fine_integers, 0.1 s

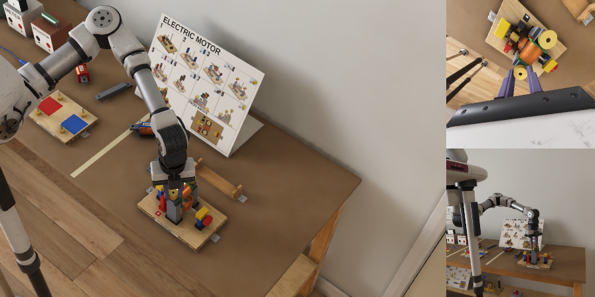R 471 -379 951, 0 0 -100, 75 -66 0, 26. Base. Camera -206 -1012 2277, 52 37 -77, 63 -78 5
47148,-37925,95099,28596,13006,25,2559,0,0,0

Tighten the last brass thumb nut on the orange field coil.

47160,-37910,95167,28614,12982,35,0,0,2,1
